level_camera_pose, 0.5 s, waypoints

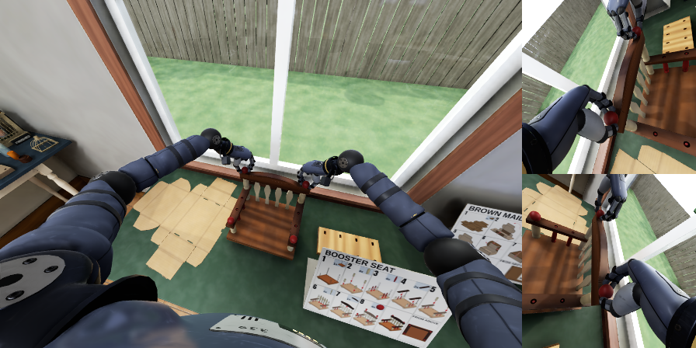R 189 583 447, 0 100 0, -72 0 70, 22, tips 15 28 124, 24 66 125, 6 66 124, -10 43 56, -22 42 51. L -72 584 526, 1 100 0, -91 1 -42, 22, tips 14 -28 124, 24 -64 125, 6 -66 125, -10 -43 56, -22 -42 51. Base. Head 14 49. Camera 877, 0 76 65, 100 0 0
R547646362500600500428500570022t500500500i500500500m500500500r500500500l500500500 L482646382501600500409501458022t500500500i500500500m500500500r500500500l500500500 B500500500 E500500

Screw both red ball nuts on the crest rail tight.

R548646361500600500428500570007t501516496i498490497m500493498 L483646380500600500409500458008t503495499i500501500m500503499l501500500
